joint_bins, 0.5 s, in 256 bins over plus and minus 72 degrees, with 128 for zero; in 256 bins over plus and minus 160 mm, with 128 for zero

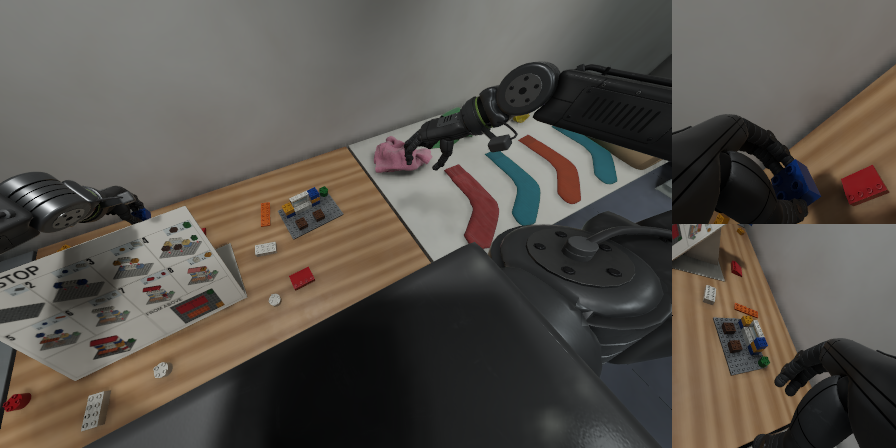R joints 67 108 -71 126 110 -50 -28, 361 -373 293, 0 0 -100, 77 64 0, 44, tips 13 10 104, 20 67 105, 5 67 105, -8 34 56, -18 33 50. L joints 99 55 -115 103 55 -51 67, 576 261 210, 0 0 -100, -100 -5 0, 26, tips 11 -21 104, 20 -59 106, 5 -60 105, -9 -36 47, -18 -35 43. Torso joints 764. Base. Camera 113 -31 658, 45 -23 -86, -45 -90 0

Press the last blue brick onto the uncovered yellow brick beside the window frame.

128 128 128 128 128 128 128 140 128 128 128 128 128 128 128 128 128 128 128 128 128 128 128 121 94 133 124 121 110 157 35 128 128 128 128 128 128 128 128 128 128 128 128 128 128 128 127 128 128 128
